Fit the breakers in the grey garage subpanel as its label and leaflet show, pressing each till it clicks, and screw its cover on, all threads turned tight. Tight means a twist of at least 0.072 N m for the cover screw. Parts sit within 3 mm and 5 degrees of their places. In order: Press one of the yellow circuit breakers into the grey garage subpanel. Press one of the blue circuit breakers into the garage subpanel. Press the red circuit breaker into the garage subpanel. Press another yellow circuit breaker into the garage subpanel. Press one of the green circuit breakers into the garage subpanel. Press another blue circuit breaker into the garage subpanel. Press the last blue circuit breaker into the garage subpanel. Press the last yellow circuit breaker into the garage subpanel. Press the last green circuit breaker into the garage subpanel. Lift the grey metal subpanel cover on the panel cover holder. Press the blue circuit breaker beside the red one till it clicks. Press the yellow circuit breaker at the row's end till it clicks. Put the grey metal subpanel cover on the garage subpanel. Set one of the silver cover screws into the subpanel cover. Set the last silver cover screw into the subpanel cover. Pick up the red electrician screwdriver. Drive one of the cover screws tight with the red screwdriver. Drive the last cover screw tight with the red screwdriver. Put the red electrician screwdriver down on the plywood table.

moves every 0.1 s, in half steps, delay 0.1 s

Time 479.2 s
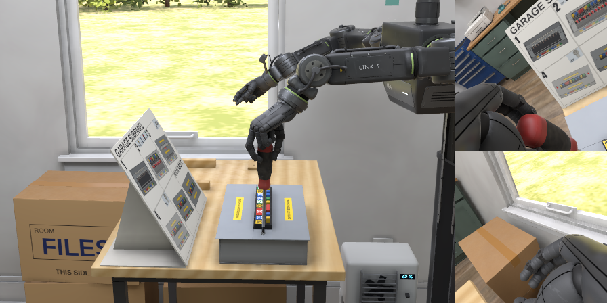C516 R511608780433560456461522589018t513524604i520554605m505555605r492534556l482533550e607562823 L521595567501600499600499509021t512478604i521441605m505446604r492464547l482465543e618548573

L489504498501628501500e389522554
L490502502501608501500e380516567
L496502504501574501500
hold
hold
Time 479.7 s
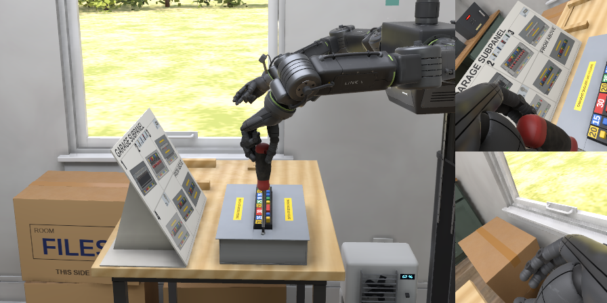C516 R511608780433560456461522589018t513524604i520554605m505555605r492534556l482533550e607562823 L518595566500600499575499434021t512478604i521441605m505446604r492464547l482465543e599552583

hold
hold
L501502501
hold
hold
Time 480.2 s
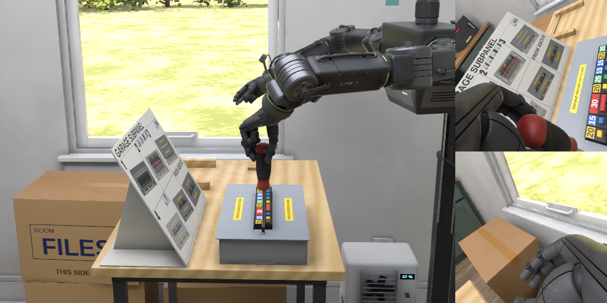C516 R511608780433560456461522589018t513524604i520554605m505555605r492534556l482533550e608562823 L519595566500600499572499431021t512478604i521441605m505446604r492464547l482465543e598552584

L503498500500494500500
L504494501501486501500
L506494500501472501500
L507494501502456504500
L510494501502430504500
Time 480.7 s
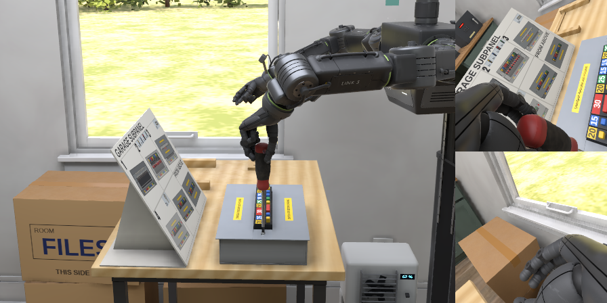C516 R511608780433560456461522589018t513524604i520554605m505555605r492534556l482533550e608562823 L518594566501600499577499436021t512478604i521441605m505446605r492464547l482465543e601551582

L513494501502408504500e587476458
L514494502502390504500e582470466
L513494504502382504500e564464480
L512496505502378504500e542474489
L510496507502376504500e514476499
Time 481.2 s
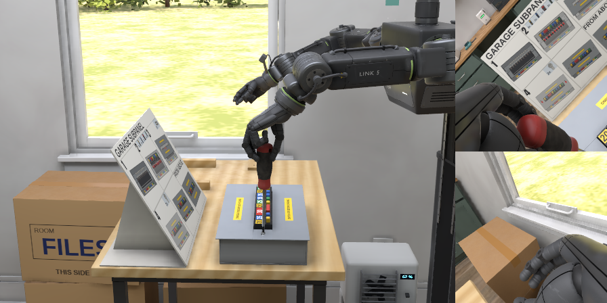C516 R511608780433560456461522589018t513524604i520554605m505555605r492534556l482533550e608562823 L521594566500600499600500498021t512478604i521441605m506446604r492464547l482465543e618546574

L509496508499376504500
L509496508499376504500
L508496510499376501500
L508496510499382501500
L506502508500414500500
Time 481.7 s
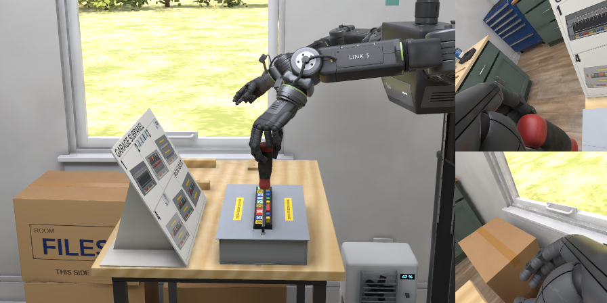C516 R511608780433560456461522589018t513524604i520554605m505555605r492534556l482533550e607562823 L522594567500600500569500572021t512478604i521441605m506446604r492464547l482465543e613541577

L504506504499460499500
L501506496499524499500e511506494
L500502492497576500500t504480494
L498502487499612501500
L495502487499628501500e554528473
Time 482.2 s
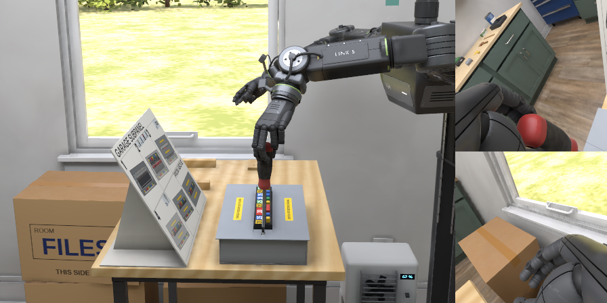C516 R511608780433560456461522589018t513524604i520554605m505555605r492534556l482533550e608562823 L522594568500600499560501580021t512478604i521441605m506446604r492464547l482465543e612542577

L492502490499636501500e535526483
L488502492500638503500
L488502495500638503500
L487502496502638504500
L489502498501634501500
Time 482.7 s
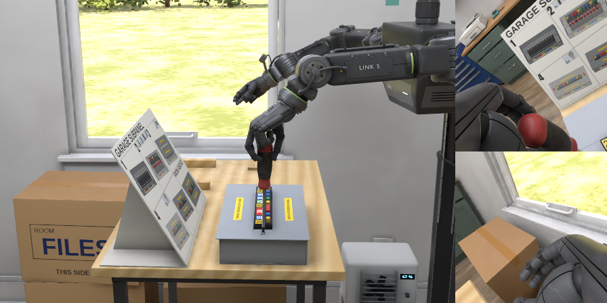C516 R511608780433560456461522589018t513524604i520554605m505555605r492534556l482533550e607562823 L520595566501600499600499494021t514478604i520441605m506447604r492464547l482465543e615548574

L489502498501626501500
L492500503501594501500t501480494
L497496506503552503500
L505494507503506503500
L507494504503474503500e536492478
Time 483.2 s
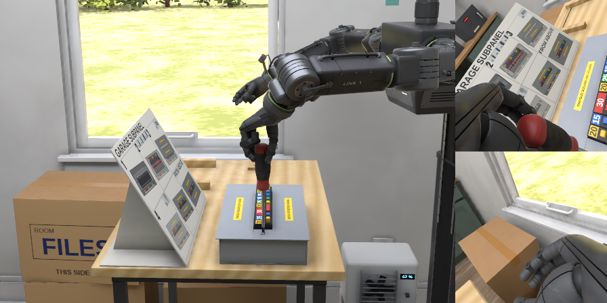C516 R510608780433560456461522589018t513524604i520554605m505555605r492534556l482533550e608562823 L518594566500600499576499435021t513478604i520441605m506447604r492464547l482465543e601552582

L510494501500442503500e567482461
L511494499500414503500e581476458
L513496501502392504500e589472462
L513496504502382504500e575470474
L513496506502378507500e552470485
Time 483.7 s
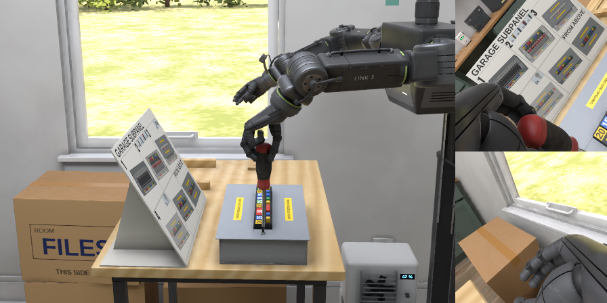C516 R511608780433560456461522589018t513524604i520554605m505555605r492534556l482533550e608562823 L520594565501600498597499478021t513478604i520441605m506447604r492464547l482465543e616547574

L512496508500378506500e525474496
L512496508500376506500e499478504
L509496508500376503500
L508496510500374503500
L506498508499376501500
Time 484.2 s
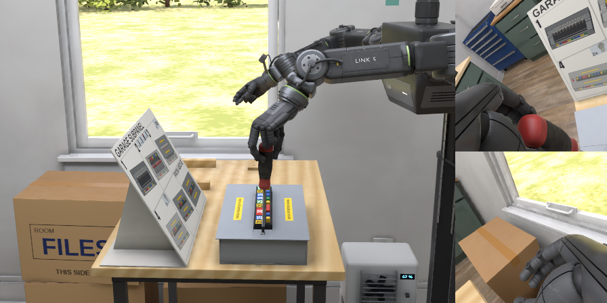C516 R511608780433560456461522589018t513524604i520554605m505555605r492534556l482533550e607562823 L522594567500600499587500549021t513478604i520441605m506447604r492464547l482465543e618544574

L506500508499404501500
L504506504497446500500
L501506499499506499500
L501504493499562499500e536512481
L498502487497604500500
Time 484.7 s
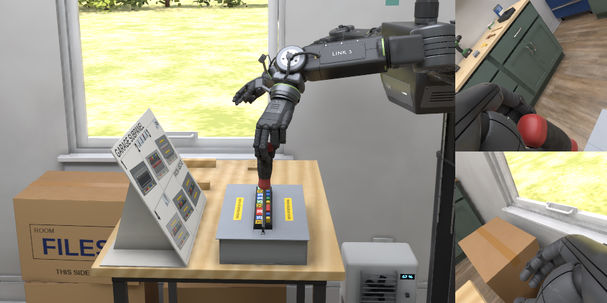C516 R511608780433560456461522589018t513524604i520554605m505555605r492534556l482533550e607562823 L522594568500600499549501587021t512478604i520441605m506447604r492464547l482465543e610542578

L496502486499626501500
L494502489499634501500
L491502492500638503500
L488502495500638503500
L487502496502638504500
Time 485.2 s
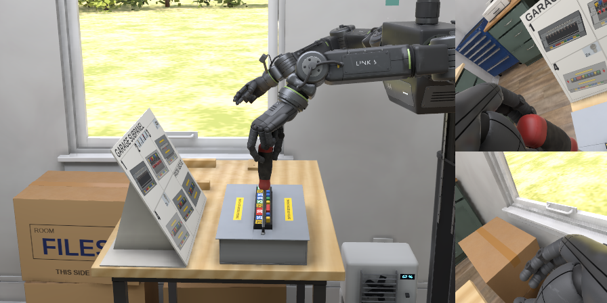C516 R511608780433560456461522589018t513524604i520554605m505555605r492534556l482533550e607562823 L521595567501600499596499527021t512478604i520441605m506447604r492464547l482465543e618546573

L487502496502634504500
L489504498501628501500e389524554
L490504502501608501500e377518567
L495502506501572501500e406510556
hold
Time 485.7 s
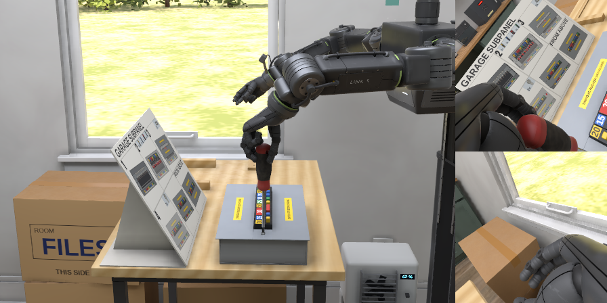C516 R511608780433560456461522589018t513524604i520554605m505555605r492534556l482533550e607562823 L519595565501600499583498444021t512478604i520441605m506447604r492464547l482465543e604551580

hold
L504502501500506500500
hold
hold
hold
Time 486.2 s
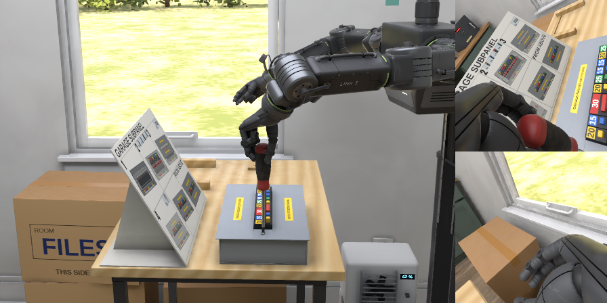C516 R511608780433560456461522589018t513524604i520554605m505555605r492534556l482533550e608562823 L518595566500600499573499431021t512478604i520441605m506447604r492464547l482465543e598552584

L503498500500494500500i498515496m500504500
L504494501500488500500
L506494500501472501500
L507494501503456503500
L508494500502430504500
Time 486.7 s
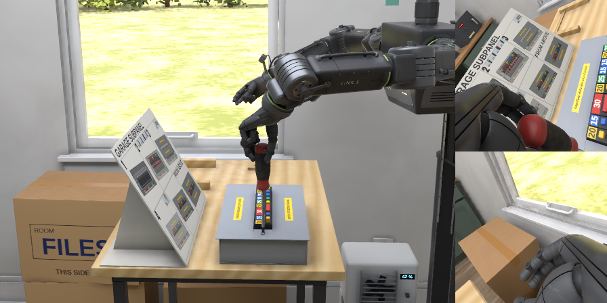C516 R511608780433560456461522589018t513524604i520554605m505555605r492534556l482533550e608562823 L518594566501600499576499435021t512477604i521441606m506446605r492464547l482465543e601551582

L513494501502406504500e588478456
L514494502502390504500e585466466
L513494504500382506500
L513496506500378506500e540474488
L510496507500376506500
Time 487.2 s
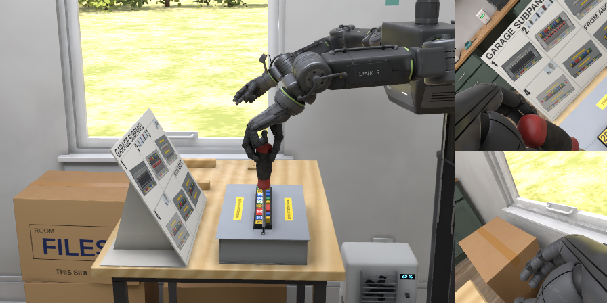C516 R511608780433560456461522589018t513524604i520554605m505555605r492534556l482533550e608562823 L520594566500600498600500499021t512477604i521441606m506446606r492464547l482465543e618545574

L509496508502376504500
L509496508500376503500t504480494m500505498
L508496510500376503500
L508498510499382501500e431472537
L506502508499416501500
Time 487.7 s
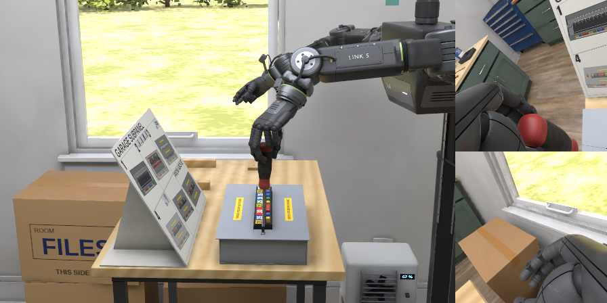C516 R511608780433560456461522589018t513524604i520554605m505555605r492534556l482533550e607562823 L522594567500600500575500567021t513477604i521441606m506446605r492464547l482465543e615542575

L504506504499460499500
L501506496499524499500
L501504490497576500500
L498502487497612500500
L496502486499628501500e552530472
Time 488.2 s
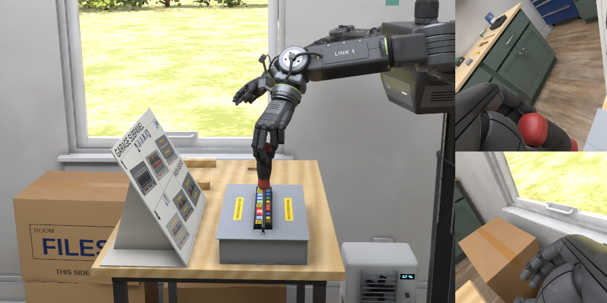C516 R511608780433560456461522589018t513524604i520554605m505555605r492534556l482533550e608562823 L522594568500600499566501575021t513477604i521441606m506447605r492464547l482465543e615542576

L491502489499636501500e532528483
L488502492500638503500
L488502495500638503500
L489504498502638504500
L489504498501632501500
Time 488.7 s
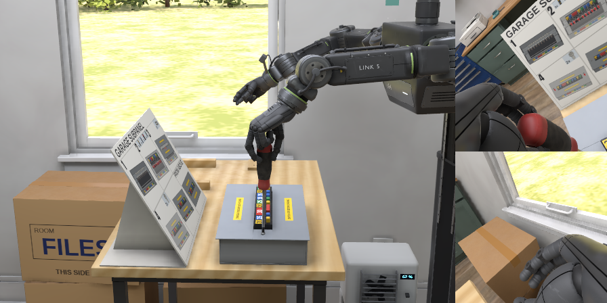C516 R511608780433560456461522589018t513524604i520554605m505555605r492534556l482533550e607562823 L520595566501600499600499494021t514477604i521441606m506447605r492464547l482465543e615548574

L489504498501626501500
L492500503501594501500
L497496506501552501500t501480493
L505494507501508501500
L509494502501474501500e536490478
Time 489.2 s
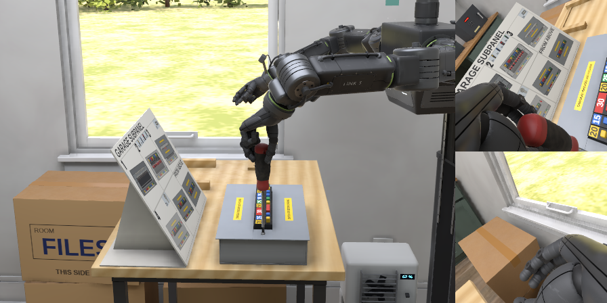C516 R510608780433560456461522589018t513524604i520554605m505555605r492534556l482533550e608562823 L518594566500600499576499435021t513477604i521441606m506447605r492464547l482465543e601552582

L510494501503442503500e569482463
L511496499502414504500e584476458
L513496501502394504500e586474462
L513496504502382504500e572468474
L512496505500378506500
